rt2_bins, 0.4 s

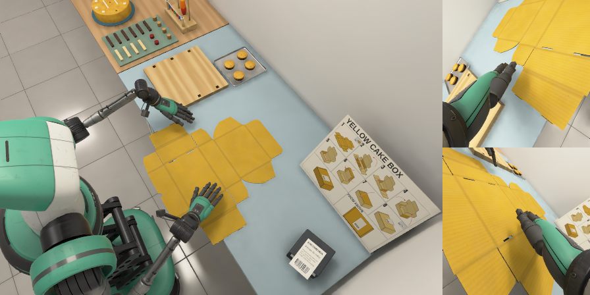R 439 -100 772, 15 12 -98, 81 56 19, 29, tips 56 104 74, 27 143 97, 5 152 103, -18 145 97, -40 123 85. L 488 318 791, -14 2 -99, -89 43 14, 29, tips 55 -104 74, 27 -143 96, 4 -153 103, -18 -145 98, -39 -121 88. Base. Camera 330 -482 1965, 22 43 -88, 88 -47 -1

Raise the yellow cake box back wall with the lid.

0 106 210 91 158 88 160 177 128 128 128 128 128 128 128 128 128 128 128 128 128 128 128 161 138 116 109 101 89 177 128 128 128 128 128 128 128 126 126 128 128 128 128 128 128 128 128 128
